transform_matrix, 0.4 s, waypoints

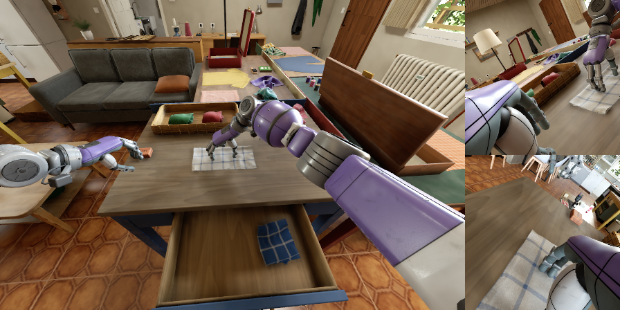R 627 -9 818, 0 0 -100, 2 100 0, 72, tips 15 3 124, 24 91 126, 6 91 125, -10 40 66. L 535 271 907, 25 -27 -93, -85 39 -34, 26, tips 15 -26 124, 21 -67 126, 4 -68 125, -13 -68 122. Base. Head -5 45. Camera 182 -7 1266, 70 -6 -71, -9 -100 0
right matrix: -1.000 0.016 -0.001 0.627 0.016 1.000 -0.002 -0.009 0.001 -0.002 -1.000 0.818; gripper: 0.072; thumb: 0.015 0.003 0.124; index: 0.024 0.091 0.126; middle: 0.006 0.091 0.125; ring: -0.010 0.040 0.066
left matrix: -0.458 -0.854 0.246 0.535 -0.879 0.393 -0.271 0.271 0.135 -0.340 -0.931 0.907; gripper: 0.026; thumb: 0.015 -0.026 0.124; index: 0.021 -0.067 0.126; middle: 0.004 -0.068 0.125; ring: -0.013 -0.068 0.122
base: 0.000 0.000 0.000
head: -0.087 0.786

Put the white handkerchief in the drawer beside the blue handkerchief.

right matrix: -1.000 0.013 0.000 0.627 0.013 1.000 0.001 -0.009 0.000 0.001 -1.000 0.811; gripper: 0.067; thumb: 0.015 0.007 0.124; index: 0.024 0.087 0.126; middle: 0.006 0.086 0.126; ring: -0.010 0.040 0.067
left matrix: -0.458 -0.854 0.246 0.535 -0.879 0.393 -0.271 0.271 0.135 -0.340 -0.930 0.907; gripper: 0.027; thumb: 0.016 -0.025 0.125; ring: -0.013 -0.067 0.122
head: -0.087 0.789
